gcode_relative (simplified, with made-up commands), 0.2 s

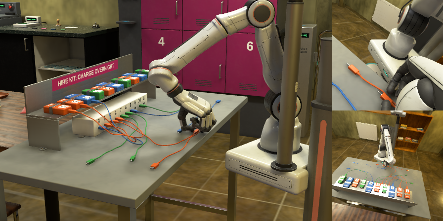R 297 219 820, 11 -14 -98, -78 -62 0, 7, tips 24 46 155, 25 87 157, 9 62 106, -14 57 94, -30 55 84. Base. Camera -864 1466 1401, 70 -66 -28, -68 -73 0

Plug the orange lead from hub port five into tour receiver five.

G91 G1 X-2.5 Y-1.3 Z-2.0 A0.0 B0.0 C0.0 S7.8
